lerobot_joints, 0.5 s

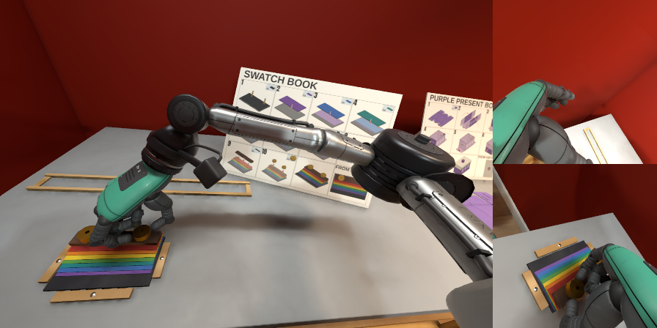R joints 115 31 -85 105 116 -65 -37, 455 51 25, 0 -1 -100, -29 96 -1, 16, tips 16 25 106, 17 68 108, 6 44 74, -10 40 66, -21 39 60. L joints 123 126 -8 129 124 -95 111, 239 328 386, 80 -49 -36, -48 -87 10, 96, tips 15 12 123, 21 -106 124, 4 -106 125, -13 -107 122, -28 -104 102. Torso joints 78. Base. Head -20 14. Camera 257 -32 308, 75 -33 -57, -32 -94 13
{"right_j1.pos": 115.5, "right_j2.pos": 31.4, "right_j3.pos": -85.0, "right_j4.pos": 104.7, "right_j5.pos": 115.6, "right_j6.pos": -65.5, "right_j7.pos": -36.8, "right_grip.pos": 16, "right_thumb_x.pos": 16.5, "right_thumb_y.pos": 25.1, "right_thumb_z.pos": 106.4, "right_index_x.pos": 17.2, "right_index_y.pos": 68.1, "right_index_z.pos": 107.8, "right_middle_x.pos": 5.9, "right_middle_y.pos": 43.5, "right_middle_z.pos": 74.0, "right_ring_x.pos": -9.9, "right_ring_y.pos": 40.5, "right_ring_z.pos": 65.9, "right_little_x.pos": -21.2, "right_little_y.pos": 38.7, "right_little_z.pos": 59.9, "left_j1.pos": 123.5, "left_j2.pos": 126.0, "left_j3.pos": -8.2, "left_j4.pos": 129.2, "left_j5.pos": 124.2, "left_j6.pos": -94.7, "left_j7.pos": 110.8, "left_grip.pos": 100, "left_thumb_x.pos": 15.1, "left_thumb_y.pos": 12.0, "left_thumb_z.pos": 123.1, "left_index_x.pos": 21.1, "left_index_y.pos": -105.7, "left_index_z.pos": 124.2, "left_middle_x.pos": 4.0, "left_middle_y.pos": -106.2, "left_middle_z.pos": 125.3, "left_ring_x.pos": -12.6, "left_ring_y.pos": -106.9, "left_ring_z.pos": 121.5, "left_little_x.pos": -28.1, "left_little_y.pos": -104.4, "left_little_z.pos": 102.2, "t1.pos": 77.6, "forward.pos": 0.0, "left.pos": 0.0, "turn_left.pos": 0.0, "pan.pos": -20.1, "tilt.pos": 14.3}

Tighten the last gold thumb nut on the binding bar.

{"right_j1.pos": 114.1, "right_j2.pos": 9.1, "right_j3.pos": -83.8, "right_j4.pos": 77.5, "right_j5.pos": 127.6, "right_j6.pos": -103.1, "right_j7.pos": -95.5, "right_grip.pos": 9, "right_thumb_x.pos": 17.5, "right_thumb_y.pos": 30.1, "right_thumb_z.pos": 106.4, "right_index_x.pos": 18.2, "right_index_y.pos": 63.2, "right_index_z.pos": 107.8, "right_middle_x.pos": 5.9, "right_middle_y.pos": 43.6, "right_middle_z.pos": 74.2, "right_ring_x.pos": -10.0, "right_ring_y.pos": 40.5, "right_ring_z.pos": 65.8, "right_little_x.pos": -20.9, "right_little_y.pos": 39.1, "right_little_z.pos": 59.6, "left_j1.pos": 123.5, "left_j2.pos": 126.0, "left_j3.pos": -8.1, "left_j4.pos": 129.1, "left_j5.pos": 124.2, "left_j6.pos": -94.8, "left_j7.pos": 110.7, "left_grip.pos": 100, "left_thumb_x.pos": 15.0, "left_thumb_y.pos": 12.0, "left_thumb_z.pos": 123.1, "left_index_x.pos": 21.1, "left_index_y.pos": -105.6, "left_index_z.pos": 124.2, "left_middle_x.pos": 4.0, "left_middle_y.pos": -106.2, "left_middle_z.pos": 125.3, "left_ring_x.pos": -12.6, "left_ring_y.pos": -106.9, "left_ring_z.pos": 121.5, "left_little_x.pos": -28.1, "left_little_y.pos": -104.4, "left_little_z.pos": 102.2, "t1.pos": 77.4, "forward.pos": 0.0, "left.pos": 0.0, "turn_left.pos": 0.0, "pan.pos": -19.9, "tilt.pos": 14.3}
